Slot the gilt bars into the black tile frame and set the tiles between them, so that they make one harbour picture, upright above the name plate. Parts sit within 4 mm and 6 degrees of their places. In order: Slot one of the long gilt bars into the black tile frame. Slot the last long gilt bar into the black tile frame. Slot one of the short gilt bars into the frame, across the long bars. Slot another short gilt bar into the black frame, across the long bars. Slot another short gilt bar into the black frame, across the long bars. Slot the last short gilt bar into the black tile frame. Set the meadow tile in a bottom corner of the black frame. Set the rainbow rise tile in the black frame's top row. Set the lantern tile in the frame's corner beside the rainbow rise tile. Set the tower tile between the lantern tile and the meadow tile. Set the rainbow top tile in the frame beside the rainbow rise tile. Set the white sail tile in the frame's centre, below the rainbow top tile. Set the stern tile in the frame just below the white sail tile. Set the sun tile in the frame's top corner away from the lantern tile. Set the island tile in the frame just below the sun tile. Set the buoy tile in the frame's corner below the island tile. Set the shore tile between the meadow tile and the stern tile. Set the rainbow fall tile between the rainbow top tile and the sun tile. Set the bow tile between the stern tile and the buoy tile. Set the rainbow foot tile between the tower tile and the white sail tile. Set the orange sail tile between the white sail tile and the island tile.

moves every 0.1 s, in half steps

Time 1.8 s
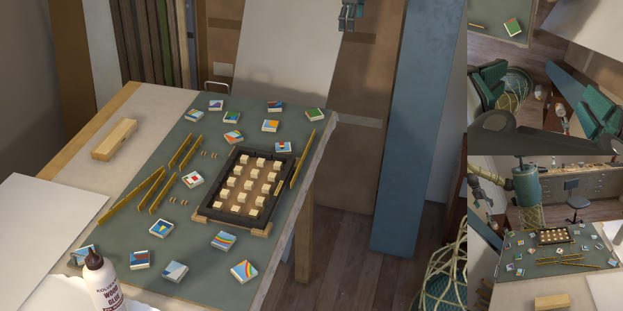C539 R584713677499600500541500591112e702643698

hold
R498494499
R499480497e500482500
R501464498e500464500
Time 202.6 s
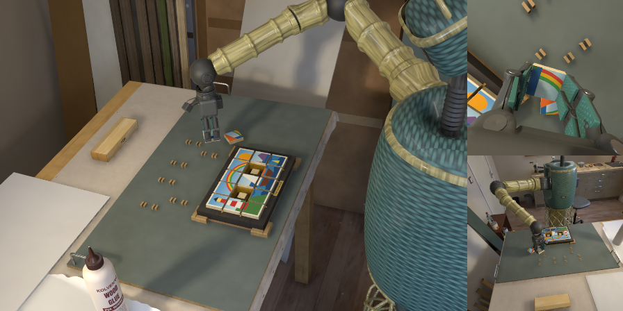C539 R459769605499600501477499597051e569677639

R545500372498446499500
R545500372498444499500e490490493
R546500370498444499500e482494491
R546500370498444499500e473492487
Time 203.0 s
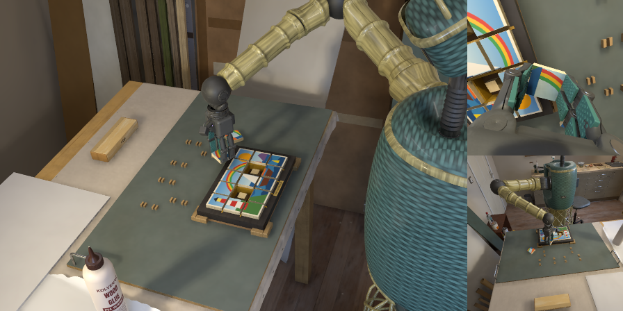C539 R468769580499600501443498582051e567674637

R546500370499446497500e465490484
R544502374499446497500e456490479
R540502383498450499500e456490476
R537502395498456499500e456490476
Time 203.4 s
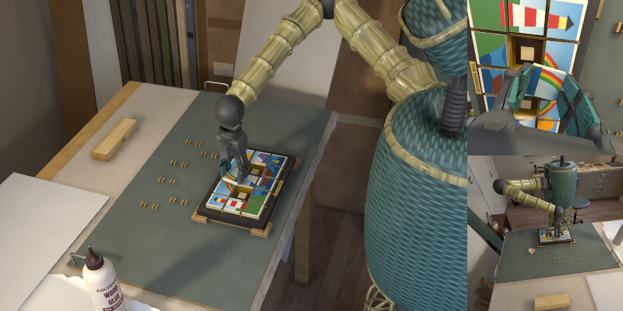C539 R478769551499600501414498550051e558671633

R528504423498468499500e463496481
R519510448498478499500
R509516472498488499500
R504518491
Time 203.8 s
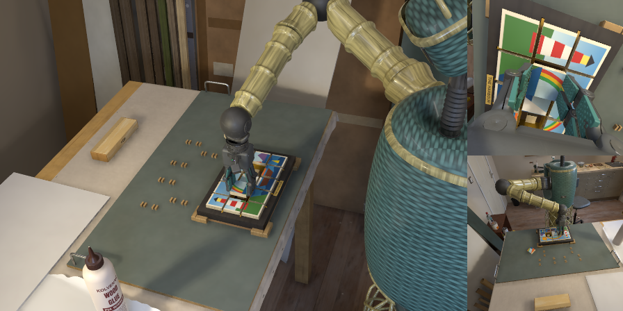C539 R482771541499600501407499537051e551671629

R501512498
hold
hold
hold
R498500499
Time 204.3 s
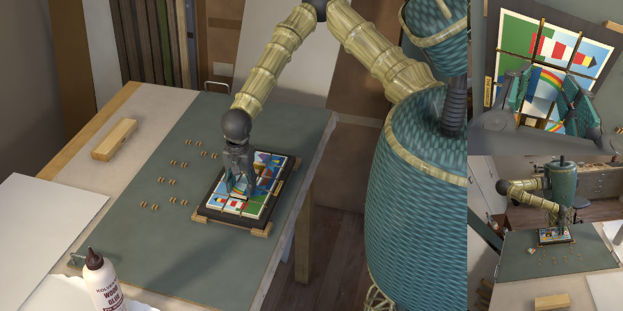C539 R482773541499600500407499537051e551671629

R498504499
R500508500
R501508498
R501506498
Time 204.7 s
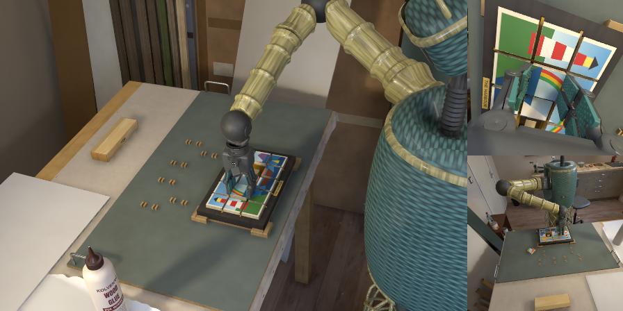C539 R482774541499600500407499538051e550672629

R500504500
R500502500
hold
hold
R500500500
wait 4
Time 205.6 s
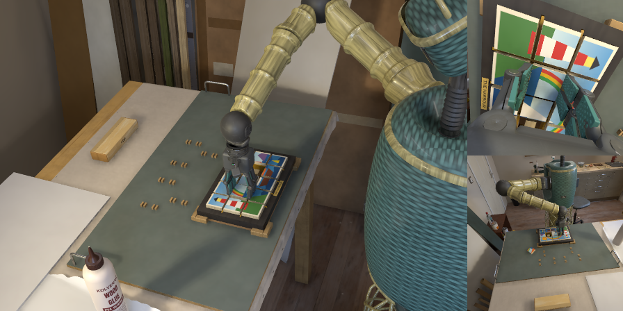C539 R482775541499600500407499538051e550672629

R500500500500500500510
R500500500500500500504
hold
hold
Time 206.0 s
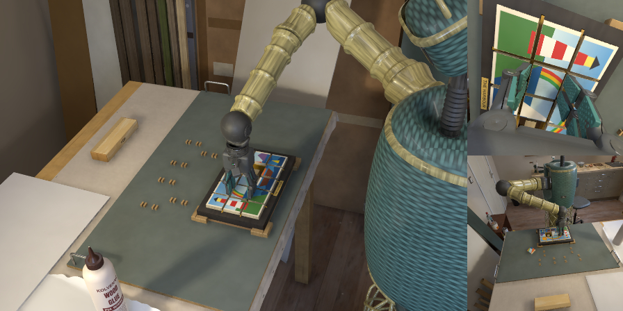C539 R482775541499600500407499538056e550672629

hold
hold
R499488509500502500500
R498478525500506500500e526496512
R497478548500514500500e542502523
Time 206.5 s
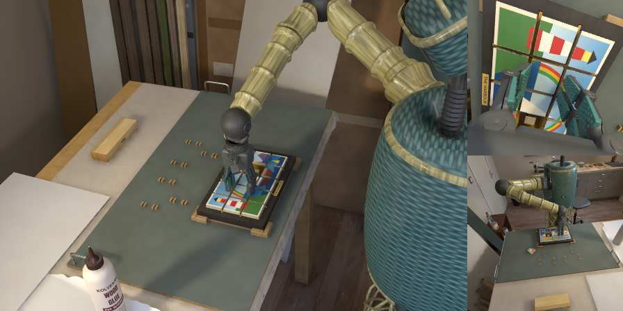C539 R482772544499600500408499539055e553672630

R495482573500520500504e555506529
R492490597500526500500e568510535
R491498613500530500500e573516535
R491500620500532500500e572518532
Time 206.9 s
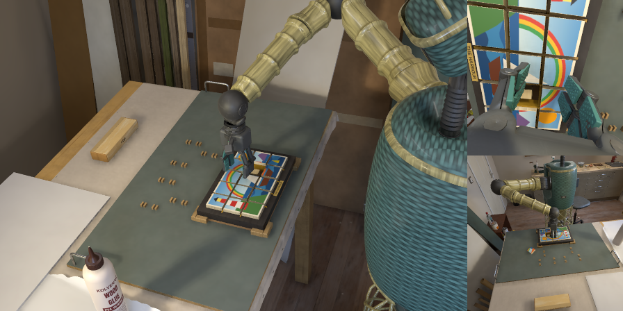C539 R480770561499600500416499554059e567674638

R490500622500534500500e566514526
R492500623500534500500e562514521
R492500623503534499500e555514519
R492498623503534499500e545516515
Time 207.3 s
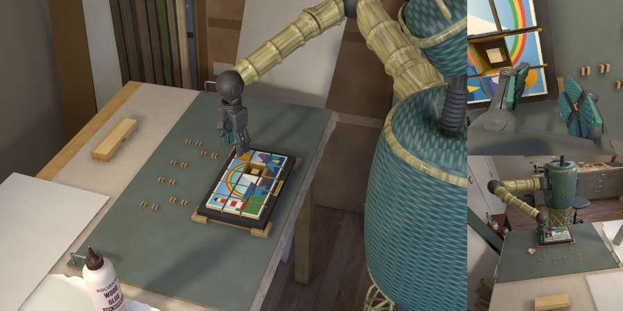C539 R478770592500600499434500575060e581678643

R491498620502534501500e540512512
R491502609502530501500e532512509
R492506590502524501500e520510506
R494520565503518499500e505512503
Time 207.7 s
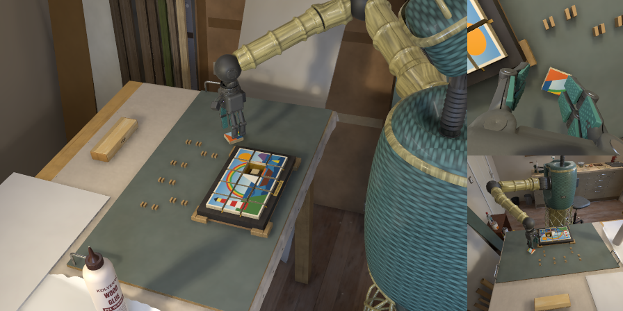C539 R476771616499600499453500588060e589681645

R496530543503512499500
R497530519500506500500
R500522504
R499510497
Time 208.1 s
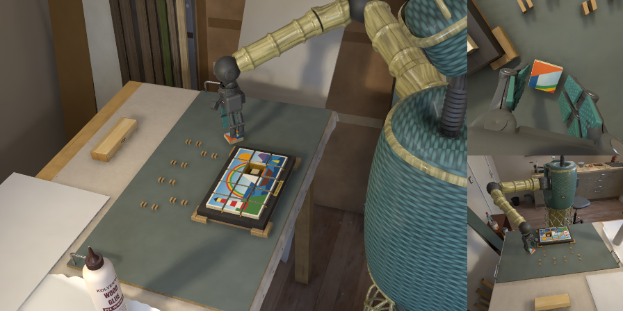C539 R476776623500600499459501591060e588683646

hold
R499498497
hold
R501502498
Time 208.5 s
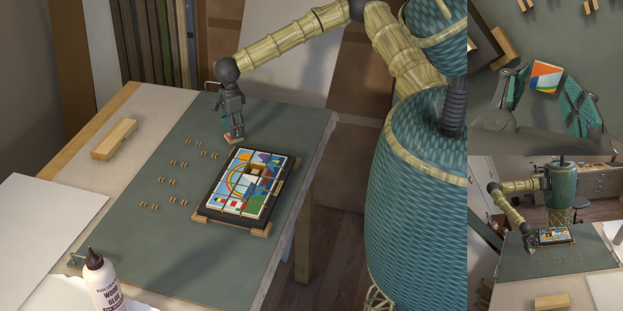C539 R476777622500600499458500591060e588683646

R499510497
R499516497
R498518499
R498518499
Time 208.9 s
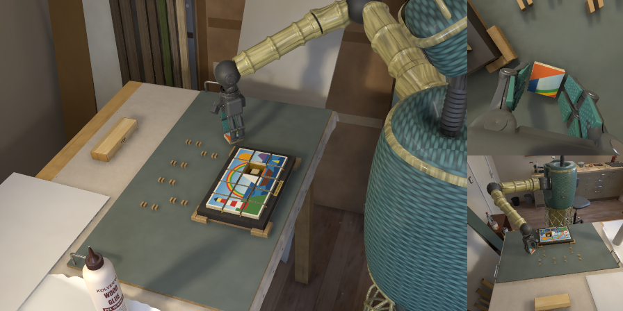C539 R476780622500600499458500591060e587684646

R499512497
hold
R501500498
R501500498502500501486
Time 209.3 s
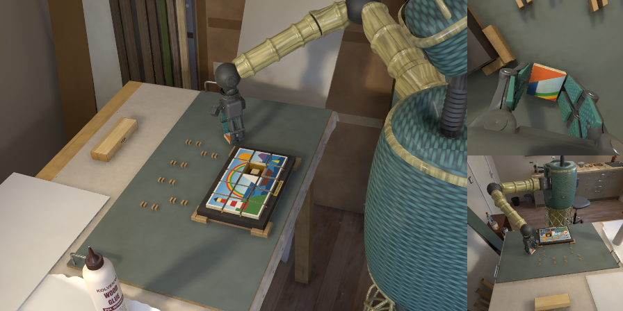C539 R476782622500600499458500591060e587684646

hold
hold
hold
hold
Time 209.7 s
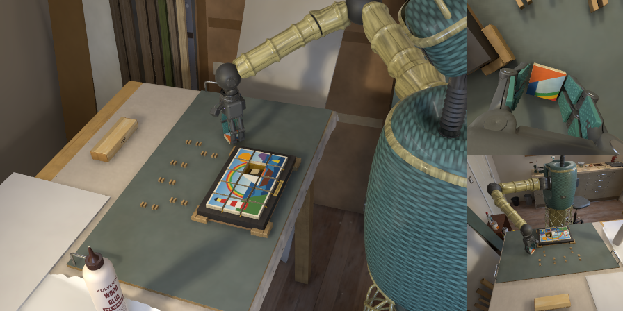C539 R476782622499600500458499591058e587684646

hold
hold
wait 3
R499488497
R501476491500498500500
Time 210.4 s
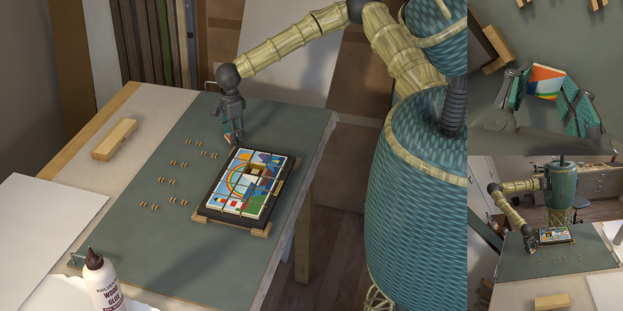C539 R476782622499600500458500591051e587684646

R506458476500490500500e512490500
R513442458501482498500e514486500
R521442435501474498500e513482499
R528454413498466499500
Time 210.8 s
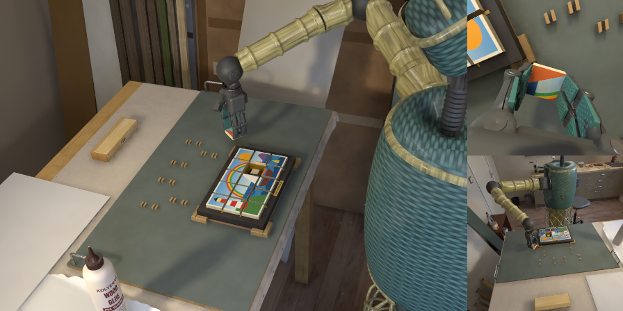C539 R479771613499600501447499585051e590681646

R531472396498458499500
R533488386498454499500e489488495
R535498384500454500500e482492495
R536500385498454499500e476492494
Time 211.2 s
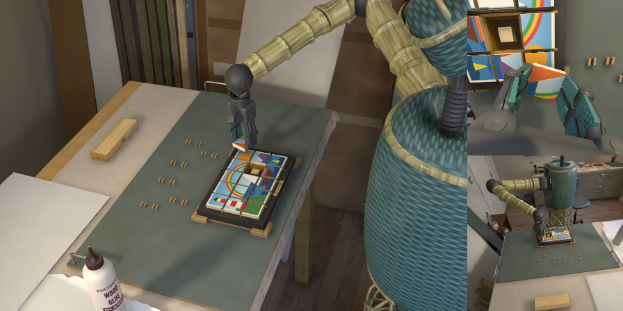C539 R486767589499600501422499563051e588677645

R532500399498458499500e472488491
R527504415498466499500e472490491
R519512438498476499500e474502495
R512522460498484499500e478508498
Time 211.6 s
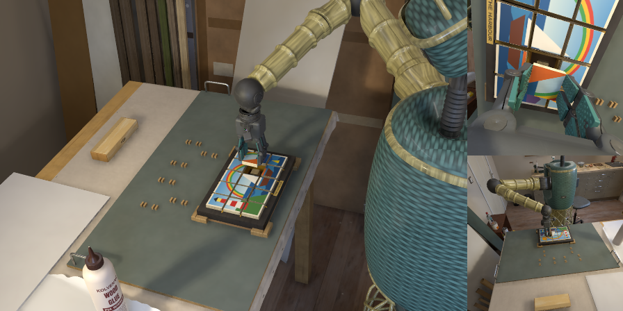C539 R492768572499600500409499542051e582676643

R506524480498492499500
R503520492
R499510497
hold
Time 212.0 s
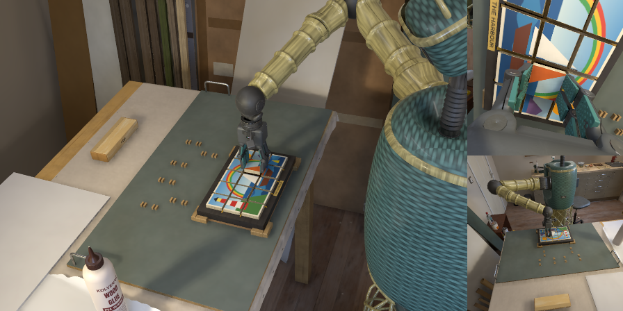C539 R493772568500600500407500537051e580677643

hold
hold
R500502500
R500506500
R500508500
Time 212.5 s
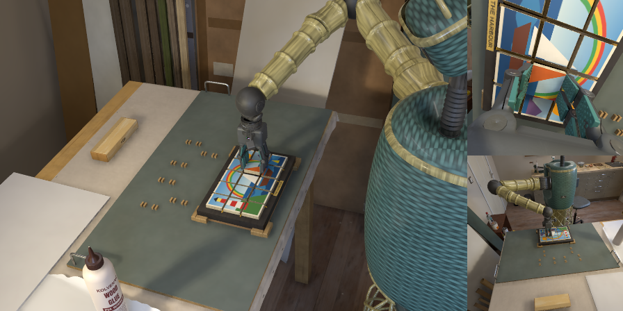C539 R493773568500600500407500537051e579677643

R498508499
R499506497
R501502498501500503500
hold
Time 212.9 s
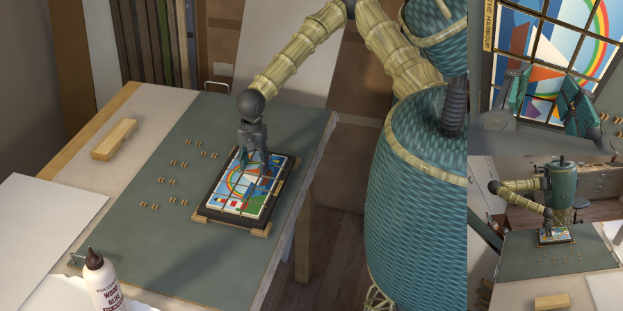C539 R493775568499600500407499537051e579678643

R500500500500500500500
hold
hold
R501500498500500500510
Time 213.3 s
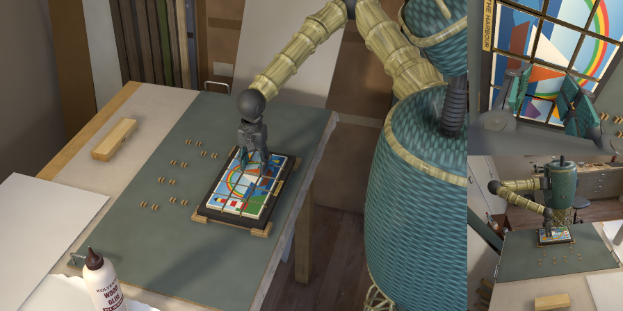C539 R493775568499600500407499537051e579678643

R501500498500500500504
hold
hold
hold
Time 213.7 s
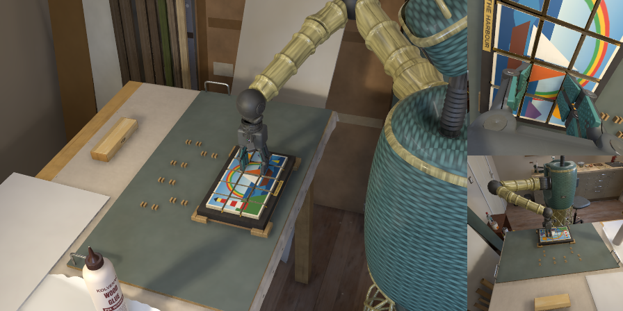C539 R493775568499600500407499537056e579678643

hold
hold
hold
R500486500
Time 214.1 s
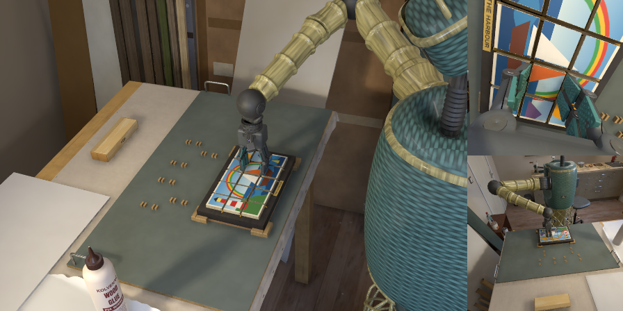C539 R493775568499600500407499537056e579678643

R500472500
R499448497e514482500
R499426497500500500540e520476499
R500402500500500500540e525464495
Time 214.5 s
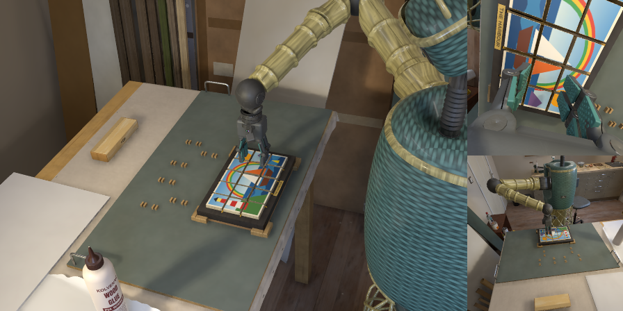C539 R493764568499600500407499537059e582674642

R500390500500500500540e526458493
R499396497501500498522e519464493
R499414497
R498444499
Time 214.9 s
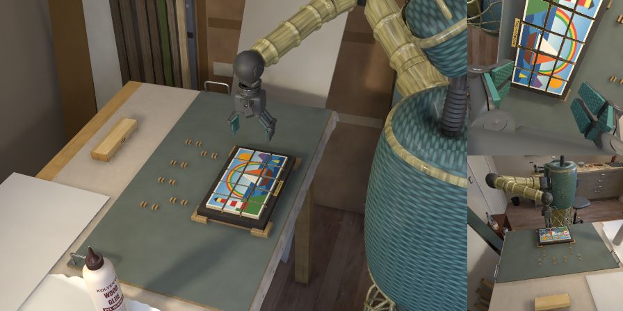C539 R493742568499600500407499537100e587666641

R498466499
R500484500
hold
hold
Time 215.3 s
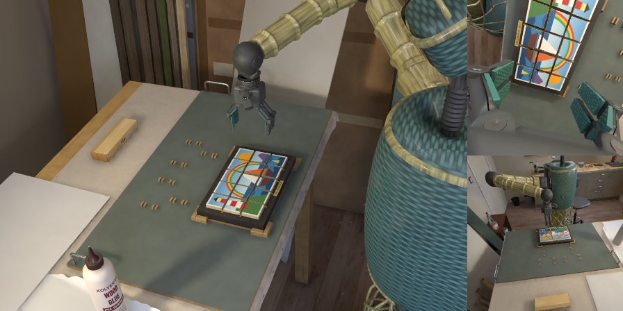C539 R493737568499600500407499537100e588664640

hold
hold
hold
hold
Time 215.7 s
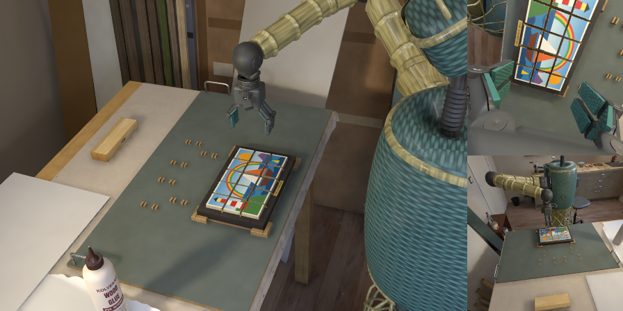C539 R493737568499600500407499537100e588664640

hold
hold
hold
hold
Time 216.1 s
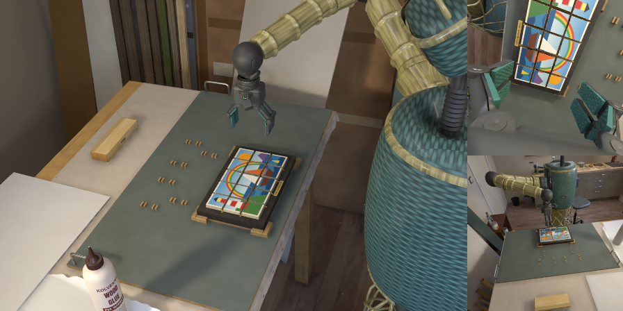C539 R493737568499600500407499537100e588664640

done
